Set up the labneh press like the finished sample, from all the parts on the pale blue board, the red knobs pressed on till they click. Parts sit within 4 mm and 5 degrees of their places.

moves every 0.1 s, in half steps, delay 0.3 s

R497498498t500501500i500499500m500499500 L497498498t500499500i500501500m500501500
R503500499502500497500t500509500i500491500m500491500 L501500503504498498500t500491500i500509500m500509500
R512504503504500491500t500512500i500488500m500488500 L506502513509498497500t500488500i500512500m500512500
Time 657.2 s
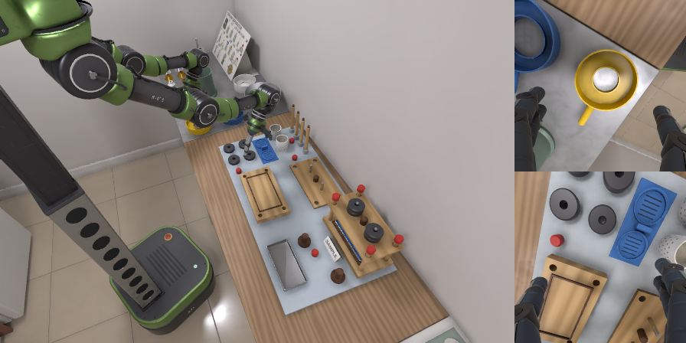C549 R493736490500600500571500571126t500425646i512574647m488574647e447649445 L414736568500600500429500429126t500575645i512426647m488426647e369649523

R515516488507498483500t500505501i500501500m500501500 L518496505515486503500t500489500i500511500m500511500
R510530463508494477500t500511502i500492501m500492501 L535486487521470512500t500489500i500511500m500511500
R501536429509490472500t500503499i500497499m500497499 L559470462524454518500t500489500i500511500m500511500
R494526400509488465500t500501499i500497499m500497499 L578454444527444520500t500489500i500511500m500511500
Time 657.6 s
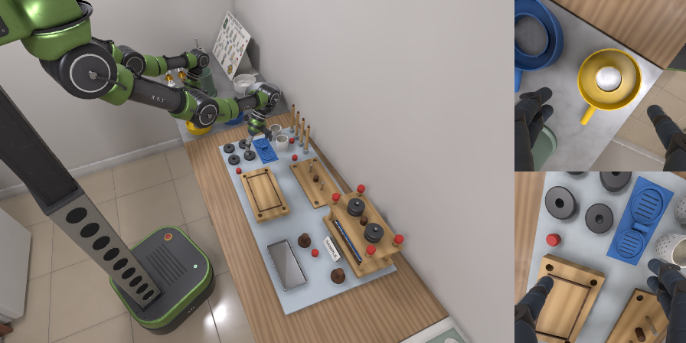C549 R494736491503600501571497571112t500435646i512564647m488564647e447649445 L415736570501600503430503428112t500565646i512436647m488436647e369649523

R491510379507490464500t500498499i500501499m500501499 L592438433528440519500t500489500i500511500m500511500
R488494370505494467500t500514501i500489501m500489501 L598424435531438515500t500489500i500511500m500511500
R490486369504500476500t500499500i500499500m500499500 L596414441531436511500t500489500i500511500m500511500
R493486369501506484500t500507501i500493501m500493501 L594404452532432506500t500489500i500511500m500511500
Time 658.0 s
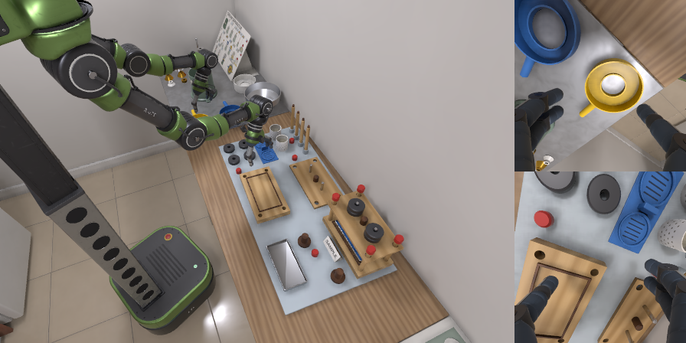C549 R495742479519598507565482574107t500438646i512562647m488562647e437662433 L426731565488598516451508413087t500553646i512449647m488449647e375646520

R500496373498510492500t500493498i500505499m500505499 L583396468529430500500t500489500i500512500m500512500
R509510377496514499500 L565386488529426493500t500488500i500512500m500512500
R513522396497516505500t500494499 L531386515523424484500t500488500i500512500m500512500
R513532425496516507500 L490390541515424474500t500496499i500503499m500503499
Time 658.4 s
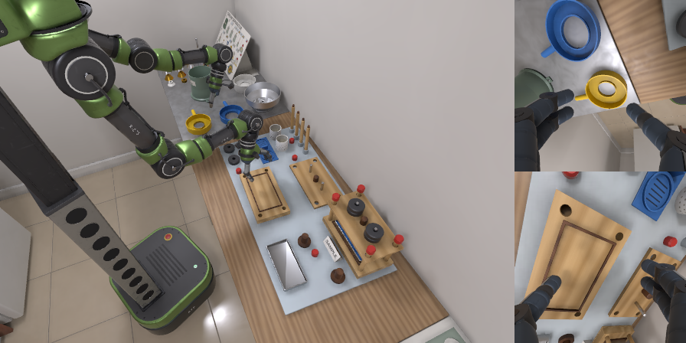C549 R494740457532594509562472573096t500443647i512557648m488557648e420673414 L442717555474593526485523404061t500539646i512462647m488462647e386639515

R509528458497512505500t500499500 L445408562503430466500t500484495i500513497m500513497
R502518482 L408432574494440462500t500496499i500503499m500503499
L383460576485452461500t500485495i500512497m500512497
L369484572478460461500t500503502i500499501m500499501
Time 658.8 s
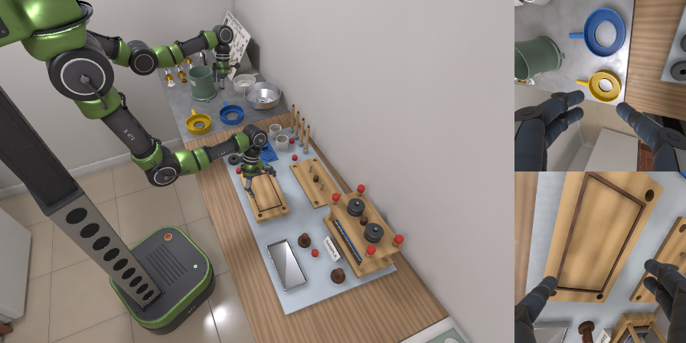C549 R497743441531595505568474569106t500438646i512561647m488561647e417674408 L448700557470592526524534409039t500528646i512472647m488472647e386641514

R497498501500500500500 L378504558476468463500t500495500i500504500m500504500
L404518540478476469500t500507503i500496502m500496502
L438522521483486479500
L470514509491492489500
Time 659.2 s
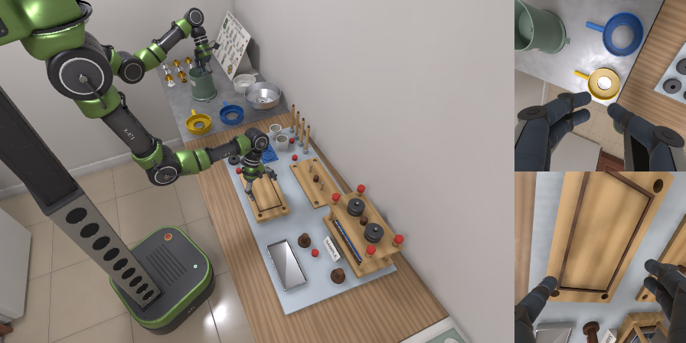C549 R497746439530595503570476567106t500438646i512561647m488561647e418674408 L430691570488599510560515421022t500519643i512480645m488480645e368653519

L489506502
hold
L497500498500500500500
hold
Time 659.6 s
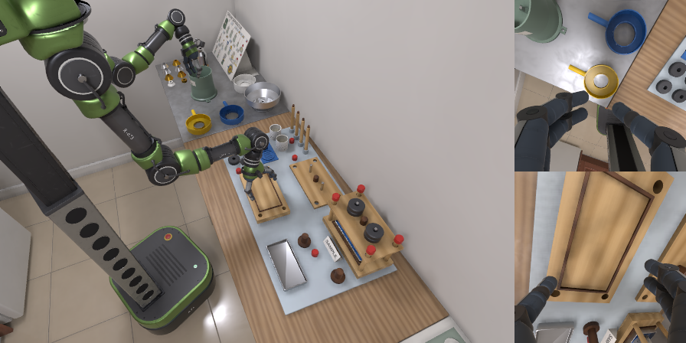C549 R497746439530595503570476567106t500438646i512561647m488561647e418674408 L420694574500600501567501426028t500523645i512478646m488478646e357658520

hold
L498498499
hold
R497496498
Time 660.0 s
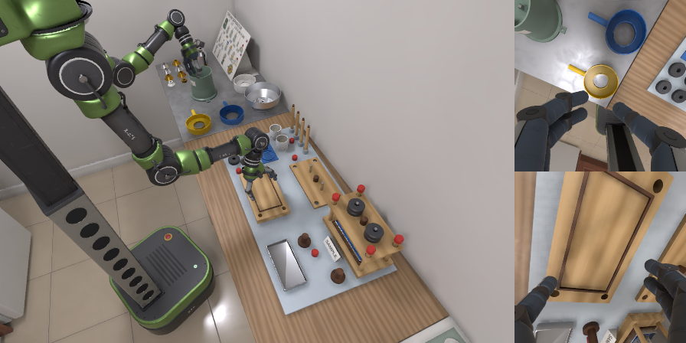C549 R497746439530595503570476567106t500438646i512561647m488561647e418674408 L420695574500600500568500426029t500524645i512477646m488477646e356658520

hold
hold
hold
B500499499
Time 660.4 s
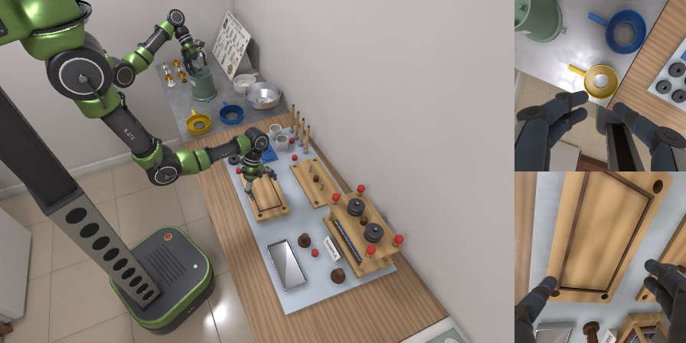C549 R497746439530595503570476567106t500438646i512561647m488561647e418674408 L420695574500600500568500426029t500524645i512477646m488477646e356658520

B502495491
B505488477
B508479461
B510471447
B511466438
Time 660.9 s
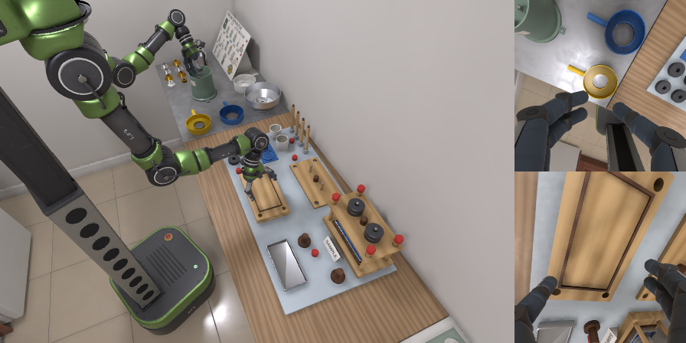C549 R497745437530595503571476566106t500438646i512561647m488561647e418674406 L422695573500600500567500426029t500524645i512477646m488477646e358658520

B512463433
B512463433
R494496498 B511465437
B509471445
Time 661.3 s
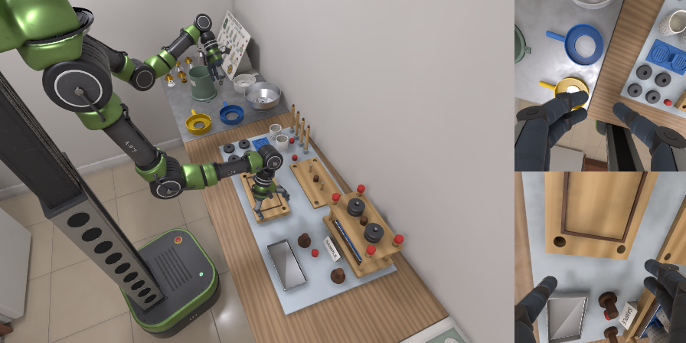C549 R507745414530595499579476557106t500438646i512561647m488561647e426674391 L449695559500600500557500418030t500524645i512477646m488477646e383658511

B507478457
B505486472
hold
hold
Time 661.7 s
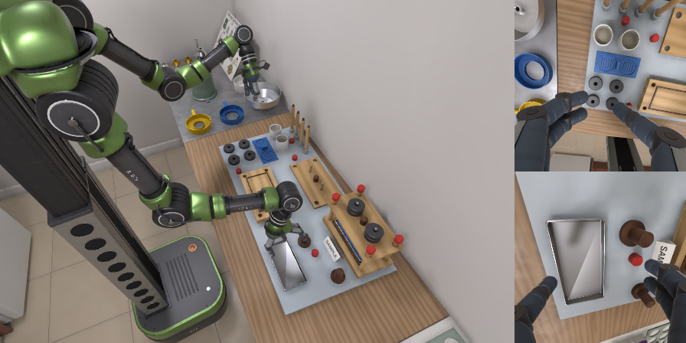C549 R517746374529596494588476540106t500438646i512561647m488561647e432674368 L489695527500600501540501408030t500524645i512477646m488477646e413658495

hold
hold
hold
hold
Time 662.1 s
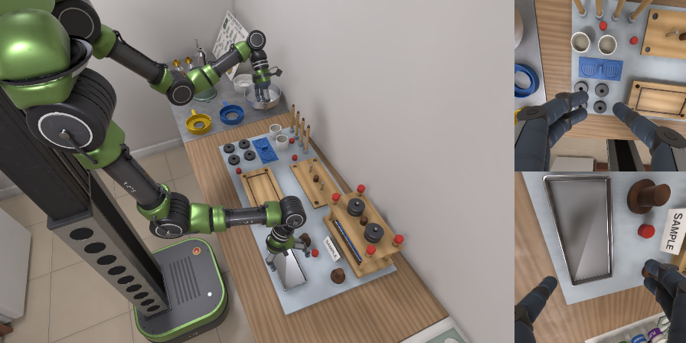C549 R518746360528596492591476534106t500438646i512561647m488561647e432674363 L500695514500600501533501406030t500524645i512477646m488477646e420658490

hold
hold
hold
hold
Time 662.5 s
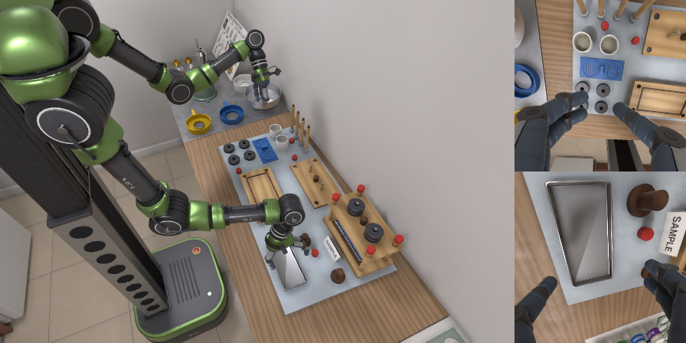C549 R518746361529595491591476534106t500438646i512561647m488561647e433674363 L500695516500600500533500406030t500524645i512477646m488477646e420658490

hold
hold
hold
R499508497502498508500
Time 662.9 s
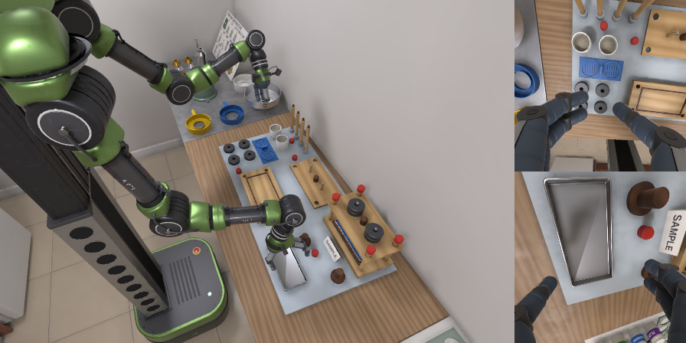C549 R518746361529595491591476534106t500438646i512561647m488561647e433674363 L500695515500600500533500406030t500524645i512477646m488477646e420658490

R499520497505498518500
R502542497511498531500
R502560497514500540500
R502560497512502539500
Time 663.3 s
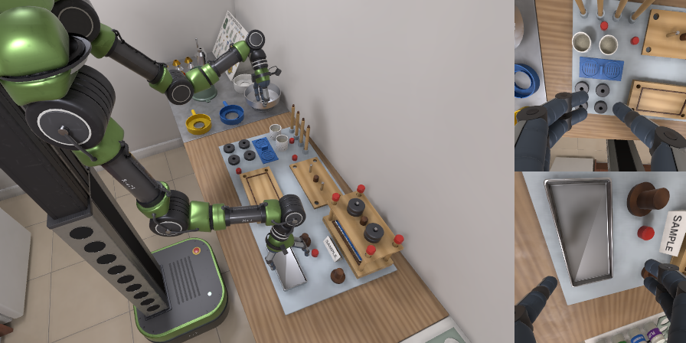C549 R518746361528596492591476534106t500438646i512561647m488561647e433674363 L500695515500600500533500406030t500524645i512477646m488477646e420658490

R499548497509502530500
R497528498
R496512499503502507500
hold
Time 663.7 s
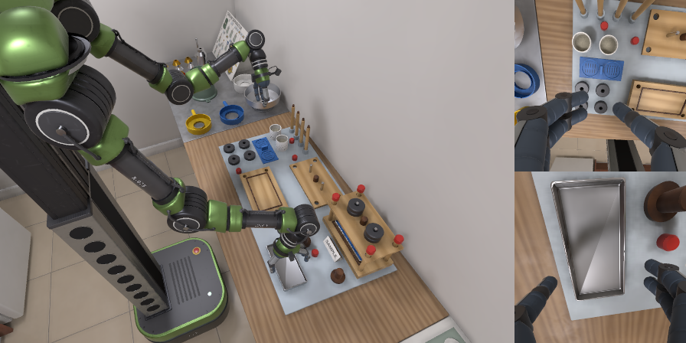C549 R518755360508600498594493534106t500438646i512561647m488561647e449669363 L500695515500600500533500406030t500524645i512477646m488477646e420658490

hold
hold
hold
hold
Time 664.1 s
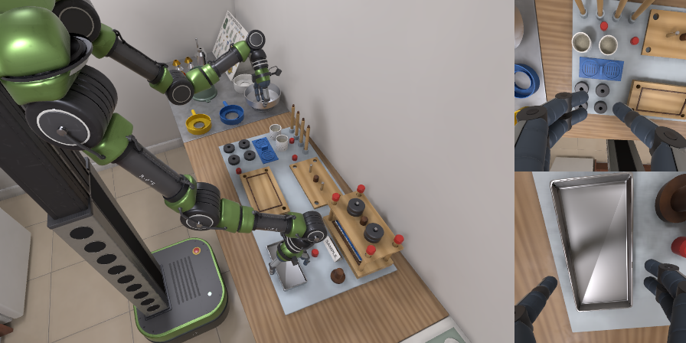C549 R518759360500600500594499533106t500438646i512561647m488561647e455666363 L500695515500600500533500406030t500524645i512477646m488477646e420658490

R497512501t500504500i500496500m500496500
R497526501t500505500i500495500m500495500
R497532501t500505500i500495500m500495500
R497526501t500505500i500495500m500495500
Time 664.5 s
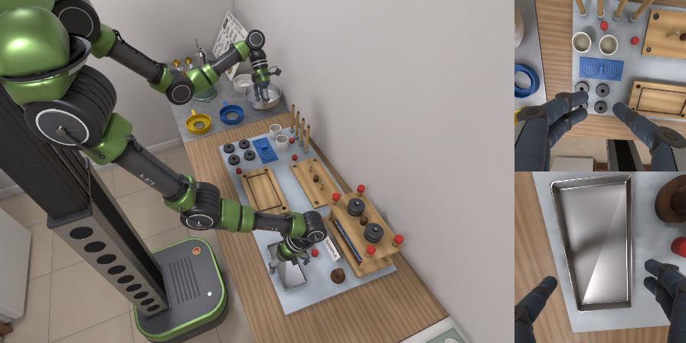C549 R518759360500600500594499533106t500438646i512561647m488561647e456666363 L500695515500600500533500406030t500524645i512477646m488477646e420658490

R497516501t500505500i500495500m500495500
R497506501t500505500i500495500m500495500
Rt500505500i500495500m500495500
Rt500505500i500495500m500494500
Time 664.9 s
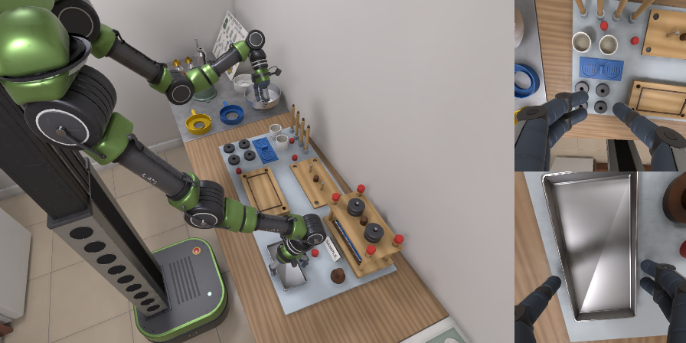C549 R518763361500600500594499533096t500443645i512556646m488556646e459664363 L500695515500600500533500406030t500524645i512477646m488477646e420658490

Rt500503500i500498500m500498500
Rt500509501i500493501m500493501
Rt500515500i500489501m500489501
R497494501500498500500t500517499i500487500m500487500
R498480503501494498500t500517499i500486500m500486500
R500460512503490495500
R504440538505482489500
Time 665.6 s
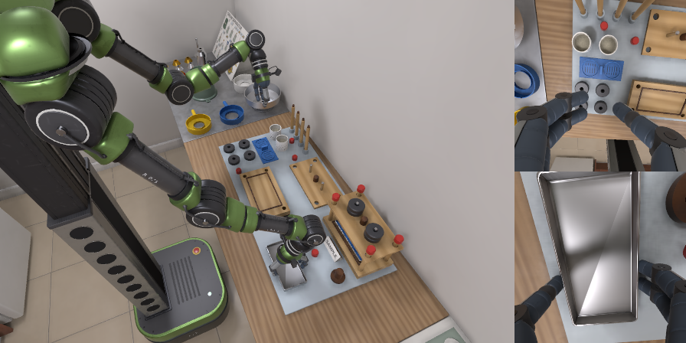C549 R518764361501600500594499533086t500448646i512551647m488551647e460664363 L500695515500600500533500406030t500524645i512477646m488477646e420658490

R506426567505474484500
R509428595507470483500
R510442612505472484500
R508460623504478486500
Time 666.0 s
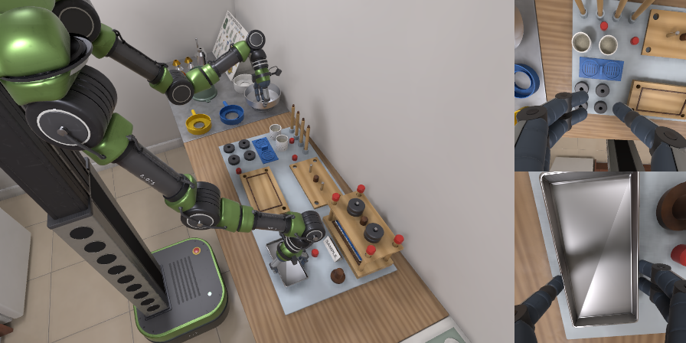C549 R519759363503600502593496538085t500449645i512551647m488551647e454667363 L500695515500600500533500406030t500524645i512477646m488477646e420658490

R503476629505484489500
R495486631
R485492632502498497500
R473498628502504501500
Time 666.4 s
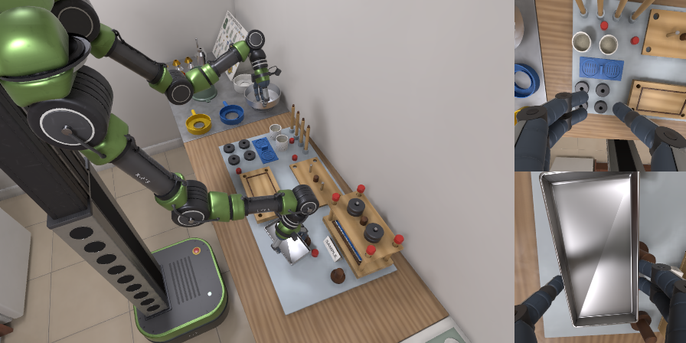C549 R520749381512599506584487552085t500449645i512551647m488551647e447670368 L500695515500600500533500406030t500524645i512477646m488477646e420658490

R462500626499508504500
R455500623500514507500
R445500620499518509500
R437500617500522512500
